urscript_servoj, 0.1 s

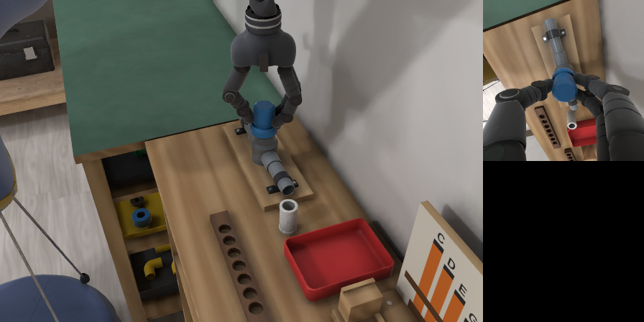R joints -36 137 33 128 -57 20 -164, 604 -315 904, 0 0 -100, 82 -57 0, 30, tips 0 -27 176, 15 26 178, -15 25 178. Torso joints 534. Camera 152 -950 1466, 40 64 -66, 83 -56 -3
servoj([-0.6293, 2.3931, 0.5779, 2.2282, -0.9884, 0.3568, -2.8589])
rq_move(205)
set_thumb([0.000, -0.027, 0.176])
set_index([0.015, 0.026, 0.178])
set_middle([-0.015, 0.025, 0.178])
set_torso([0.534])

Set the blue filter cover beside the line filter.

servoj([-0.6222, 2.3937, 0.5788, 2.2275, -0.9910, 0.3645, -2.8596])
rq_move(229)
set_thumb([0.000, -0.006, 0.168])
set_index([0.015, 0.009, 0.172])
set_middle([-0.015, 0.008, 0.172])
